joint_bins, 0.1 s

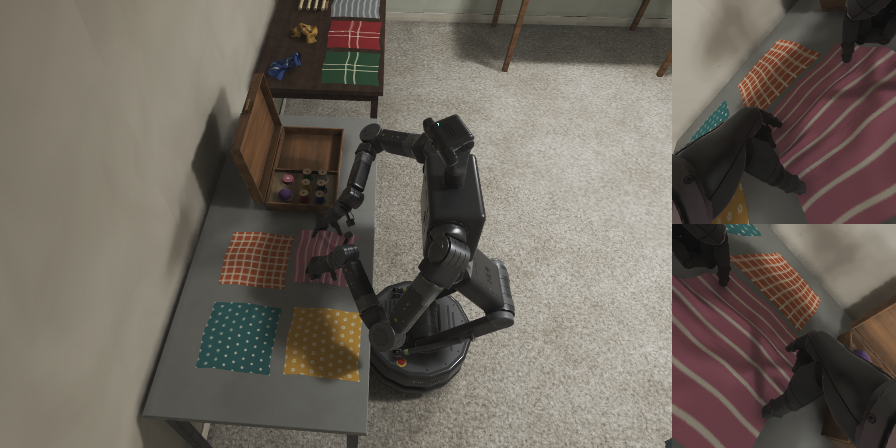R joints 65 41 -90 118 27 -73 77, 431 -95 821, 1 1 -100, 98 18 1, 66, tips 15 -8 124, 15 101 125, 7 44 74, -10 40 66, -21 39 60. L joints 36 33 -54 117 20 -82 48, 437 98 822, 0 0 -100, -98 21 0, 66, tips 15 8 124, 15 -102 125, 6 -43 75, -10 -40 66, -21 -39 60. Torso joints 293. Base. Camera 285 1045 2336, 6 -62 -78, -100 -7 -2

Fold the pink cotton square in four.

127 126 128 127 127 128 129 176 128 128 128 128 128 128 128 128 128 128 128 128 128 128 128 127 128 128 128 127 129 128 173 128 128 128 128 128 128 128 128 128 128 128 128 128 128 128 128 128 128 128
